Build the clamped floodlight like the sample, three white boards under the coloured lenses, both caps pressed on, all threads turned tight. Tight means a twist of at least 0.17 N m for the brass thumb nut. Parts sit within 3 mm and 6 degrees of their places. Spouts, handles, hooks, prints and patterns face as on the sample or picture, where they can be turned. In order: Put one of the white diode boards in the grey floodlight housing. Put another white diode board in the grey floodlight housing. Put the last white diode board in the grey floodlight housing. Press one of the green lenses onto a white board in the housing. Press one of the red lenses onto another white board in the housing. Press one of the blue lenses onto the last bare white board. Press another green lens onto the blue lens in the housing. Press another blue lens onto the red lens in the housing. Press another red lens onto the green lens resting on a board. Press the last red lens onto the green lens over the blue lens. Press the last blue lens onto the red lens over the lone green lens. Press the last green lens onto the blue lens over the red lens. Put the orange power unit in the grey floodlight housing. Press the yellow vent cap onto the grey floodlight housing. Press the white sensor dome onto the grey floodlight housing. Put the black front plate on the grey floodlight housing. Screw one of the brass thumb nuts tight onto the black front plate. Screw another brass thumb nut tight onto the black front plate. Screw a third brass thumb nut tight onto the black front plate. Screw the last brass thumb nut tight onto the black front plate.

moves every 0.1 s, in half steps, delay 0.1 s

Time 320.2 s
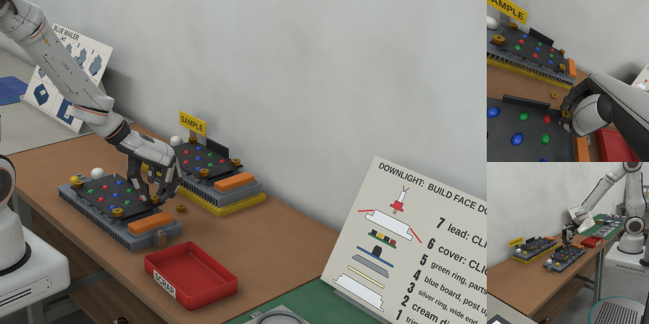C525 R448706655502600501595498531015t521548677i534583677m509586678r486561580l469559573e381567581

hold
R500498498
hold
hold
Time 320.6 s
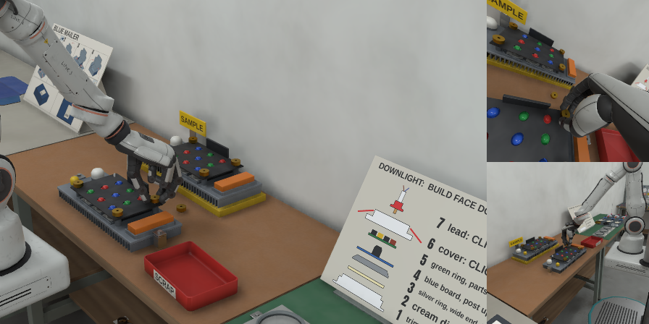C525 R448706655502600501595498531015t522548677i534583678m509586678r486561580l469559573e381567581

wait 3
Rt501507498i499497499m499496498
R500498498t500501500i500499500m500499500
Rt500499500i500501500m500501500
R501498498t500498500i500502500m501502500
R506498501500500502500t500498500i500502500m500502500
R511498503499500504500t500498500i500502500m500502500
R510498514i500502500
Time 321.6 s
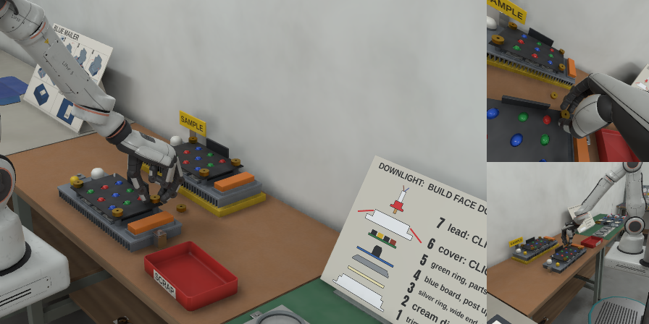C525 R449706655501600500595499531022t522544677i534586678m509589678r486561580l469559573e381567581

R506498525
R511498530t501503499
R514500525t502505499
R481498513t501506498
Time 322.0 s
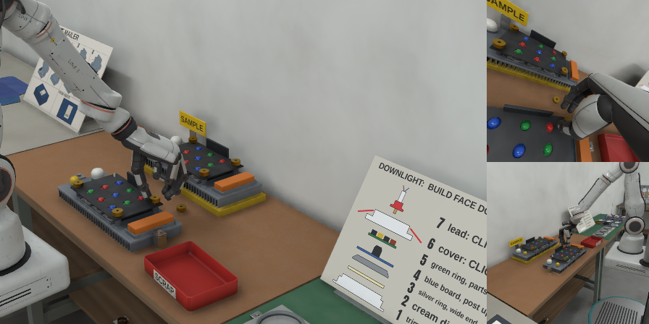C525 R451706660500600500595500531028t521539678i534587678m509590678r486561580l469559573e383567585

R446496499t500506498
R465494484t500502500r500498503l501498503
R506498472t499499501i500501500r500497505l501497504
R524502455m499497499r500497505l501497504
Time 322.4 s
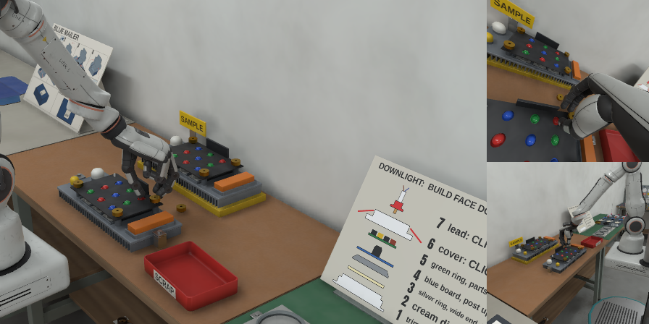C525 R445706660501600500595499531023t522545676i534588678m510592679r486560581l469558574e381567583

R521500441m499496498r500498504l501499503
R507498443500502500500m499495498
R504500456m500499500r500500502l500500502
R524502490i498494499l500500502
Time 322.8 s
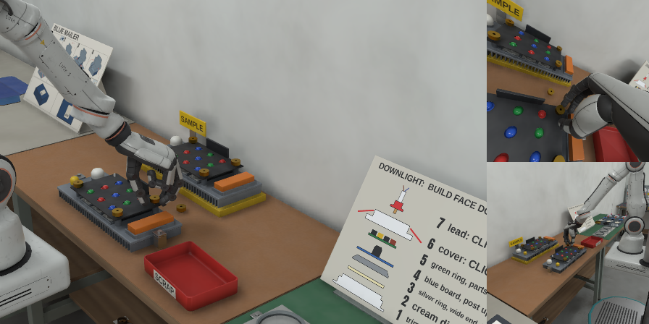C525 R448706649500600500595500530025t521544677i535594679m509588677r486557586l470556578e379566577

R546502522i498493499r500501501
R527502526i499498500m500501500r500500502l501500502
R489500515i500501500r500500503l501500502
R473496517l501500502
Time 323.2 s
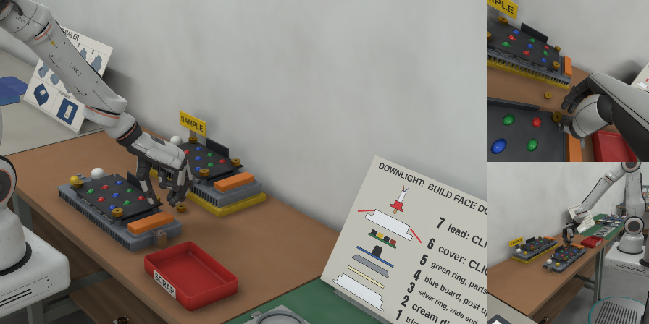C525 R453706652499600500595501530023t519544677i533587678m509589678r486558588l470556580e382567581

R477496524t504500500r500500503l500500502
R489498530
R500500533500502500500t506503499
R511500530
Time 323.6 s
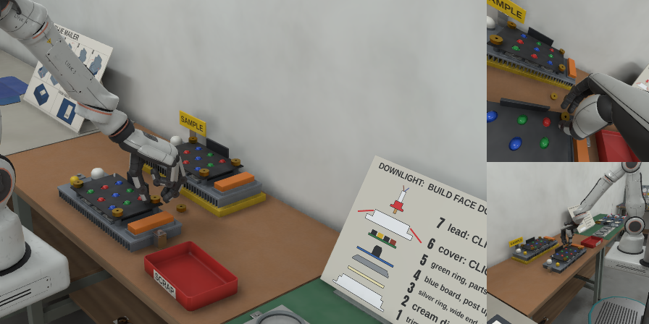C525 R449706657500600500595500530028t519540678i534589678m509589678r486558592l469556583e382567582

R514498525t504506498
R481496513t502506498
R446496499502500500500t500506499
R463494484t498501500l501500501
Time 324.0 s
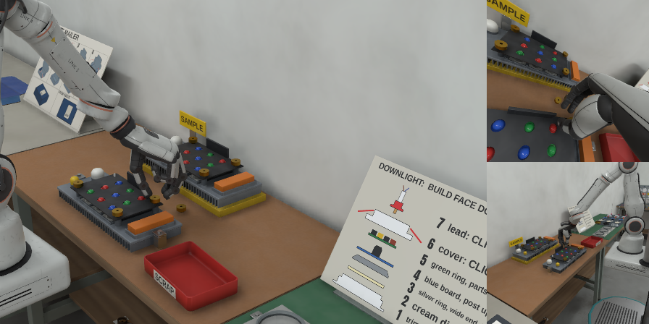C525 R447706661500600499596500529022t524545676i534589678m509589678r486558592l469556583e383568586

R506498472t497498501r500499501
R524502455m500497499
R521500441m500495498
R507498443
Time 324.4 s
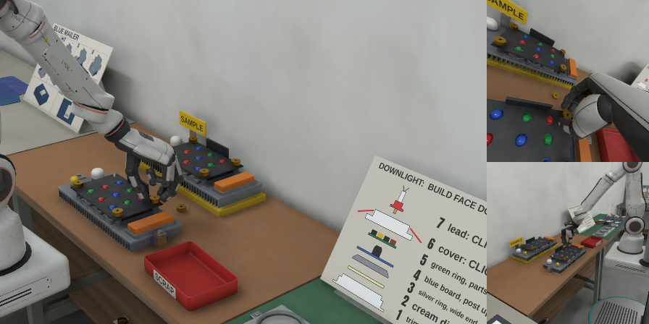C525 R447706655500600500595500530023t522545676i534589678m509591678r486557593l470556584e381567581

R502500456500502500500m500499500
R524502490i499495499
R548502519i499495499
R535502524
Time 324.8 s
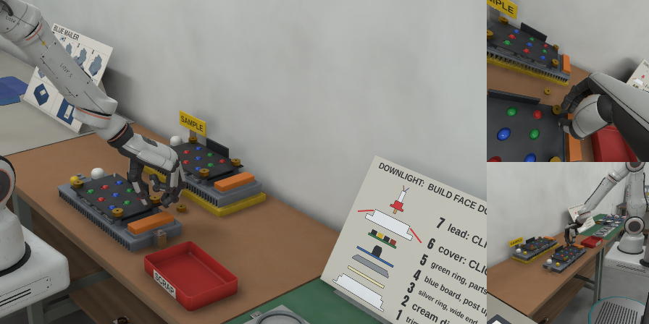C525 R451706649500600501596500529023t521544676i534589678m509589678r486557593l470556584e380566577

R507500511i500501500r500500501l500500501
R490496502i500501500
R488498503
R489498505t503500500
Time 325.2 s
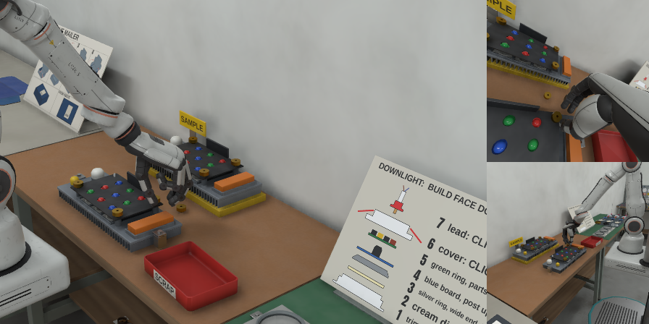C525 R453706652500600500596500529023t519544676i533589678m509589678r486557594l470556584e382567581

R487498507
R483498514t505499501
R483498523
R491498531500502500500t506501500
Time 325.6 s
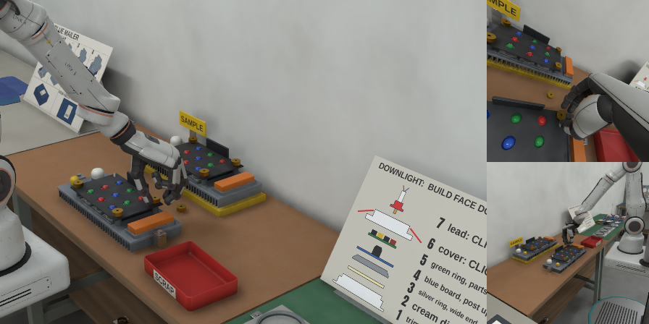C525 R450706654500600500596500529025t519542677i533589678m509589678r486557594l470556584e381567581

R500500533t505504500
R511500530t504505499
R514498523t502506499
R480496511t500505499
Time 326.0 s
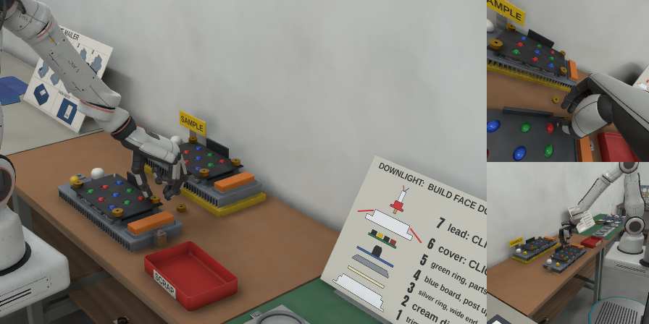C525 R451706661500600500596500528024t525543677i533589678m509589678r486557594l470556584e383568585

R446496499t498501500
R466496486t497499500
R504500472t497497500
R522502454
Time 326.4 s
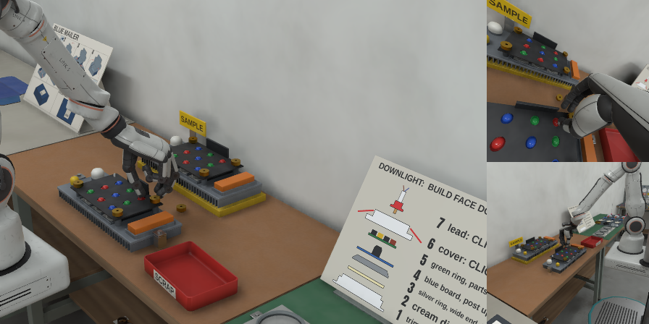C525 R445705660501600500596499528024t523545677i533589678m510592679r486557594l470556585e381567584

R518500440
R507500443m499496498
R502500456500502500500m500499499
R524502488i499495499
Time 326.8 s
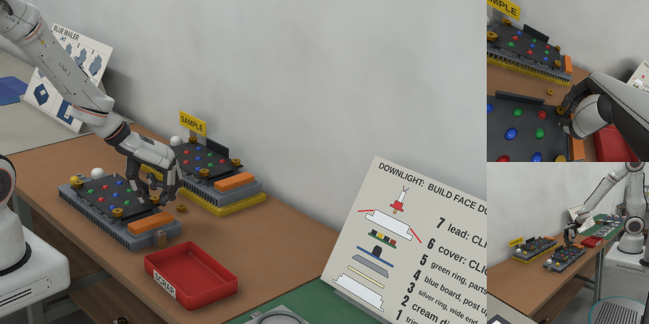C525 R448706649500600501596500528025t522544676i534593679m509588678r486557594l470556585e379566578

R546502520i500495499
R527502526i500498500m500501501
R490500517i501500500
R475496516i500501500
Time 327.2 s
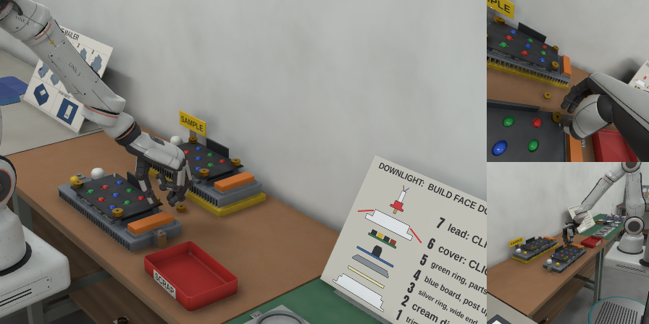C525 R453706652499600500596501528023t518544676i534588678m509589678r486557594l470556585e382567581

R477498524t504500501
R489500531500502500500t505501501
R500500533t506502500
R511498530t505505499
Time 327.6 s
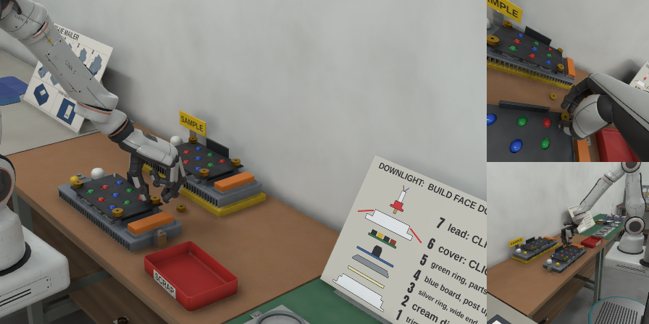C525 R449706657500600500596500527028t520540678i534589678m509589678r486557594l470556585e382567583

R514498523t504506499
R481496513t502506499
R447496501t500505499
R464496486t498500500
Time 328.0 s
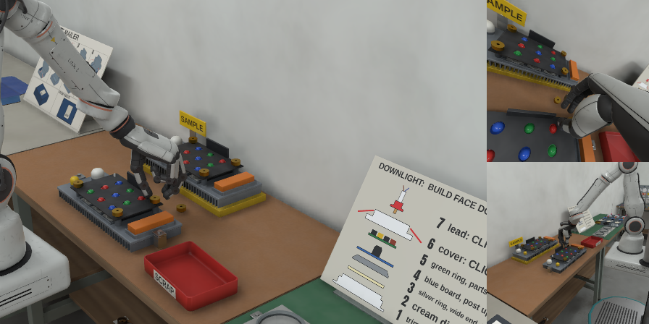C525 R447706662500600500596500527022t524545677i534589678m509589678r486557594l470556585e383568586

R504500472t497498500
R522502454t497497500
R518502438m499496498
R506498441500502500500m499495498
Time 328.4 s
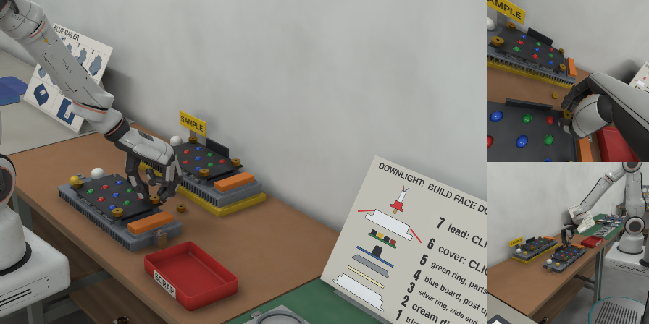C525 R447706655500600500596500527024t522544676i534589678m509591679r486557594l470556585e381567582

R497498453m500499499
R495500472i499495499
Ri499494499m500501501
Ri499494499
